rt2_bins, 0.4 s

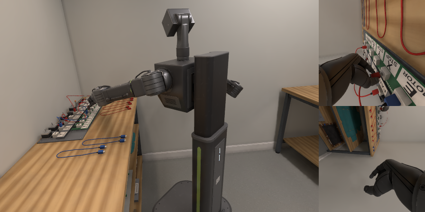R 360 -529 137, 48 -53 -70, 77 63 5, 13, tips 13 21 104, 13 57 105, 5 37 62, -8 34 55, -18 33 50. L 770 178 57, 52 52 -68, -70 71 0, 4, tips 14 -27 105, 13 -50 106, 5 -37 57, -8 -35 50, -18 -34 46. Base. Camera -495 798 526, 63 -69 -36, -75 -65 -6

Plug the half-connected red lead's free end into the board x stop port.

0 128 128 128 128 128 128 213 128 128 128 128 128 128 128 128 128 128 128 128 128 128 128 128 129 127 128 128 122 255 128 128 128 128 128 128 128 128 128 128 128 128 128 128 128 128 128 128
